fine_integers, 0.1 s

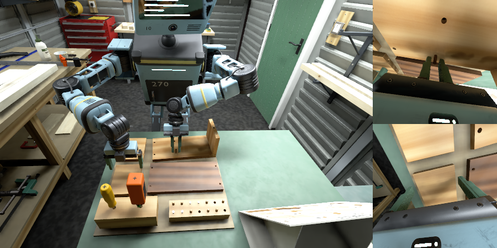R 571 -176 861, 0 0 -100, -2 100 0, 110. L 478 31 850, 46 0 -89, 0 100 0, 19. Base. Camera 1045 13 1461, -78 8 -63, 7 100 4
57133,-17645,86080,256,-31395,-70,11000,47807,3123,85046,28,26619,14,1919,0,0,0

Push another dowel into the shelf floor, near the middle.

57114,-17620,86062,257,-31397,-69,11000,47920,3487,86890,13,27835,4,1919,-8,6,0
